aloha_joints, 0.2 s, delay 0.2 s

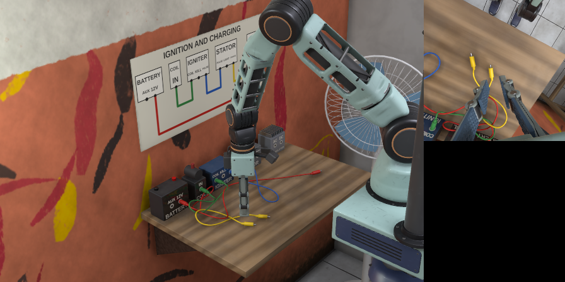R joints -35 42 -28 120 41 28 115, 436 79 72, 0 0 -100, -66 75 0, 26. Torso joints 412. Base. Camera -481 1093 986, 63 -62 -46, -72 -70 -5
[-0.611, 0.727, -0.491, 2.087, 0.709, 0.496, 2.012, 0.19, 0.412, 0.000, 0.000, 0.000]

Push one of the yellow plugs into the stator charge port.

[-0.595, 0.767, -0.492, 2.081, 0.776, 0.482, 2.087, 0.19, 0.412, 0.000, 0.000, 0.000]
